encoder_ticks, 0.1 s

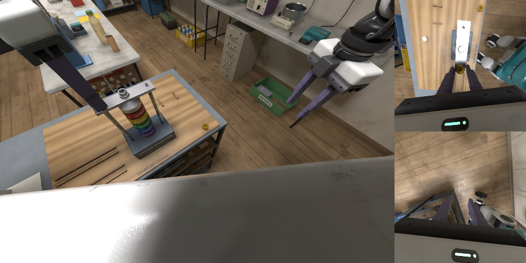R joints 118 74 -109 117 -80 94 -53, 378 -350 161, 0 0 -100, -100 -8 0, 50. L joints 112 50 -82 116 -66 105 -156, 363 200 267, 0 0 -100, -73 -69 0, 35. Torso joints 372. Base. Head -6 60. Camera 136 -7 484, 49 -5 -87, -10 -99 0
3387,2895,808,3382,1138,3115,1448,50,3320,2612,1113,3364,1299,3245,272,35,372,0,0,2048,1982,2733

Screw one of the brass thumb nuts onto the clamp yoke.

3387,2895,808,3382,1138,3115,1448,50,3321,2612,1112,3364,1299,3245,286,42,372,0,0,2048,1982,2733
